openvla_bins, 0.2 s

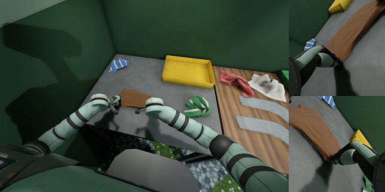R 45 71 640, 2 58 81, 11 -81 57, 0, tips 12 35 105, 18 41 105, 3 38 105. L -164 62 685, 2 58 82, -32 78 -54, 0, tips 11 -43 103, 18 -38 104, 3 -39 105. Base. Head 14 49. Camera 1381, -2 -58 -81

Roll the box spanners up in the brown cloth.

128 131 127 128 128 128 0 128 128 128 128 128 128 128 128 128 126 132 125 128 128 128 0 128 128 128 128 128 128 128 128 128 128 128 128 128 128
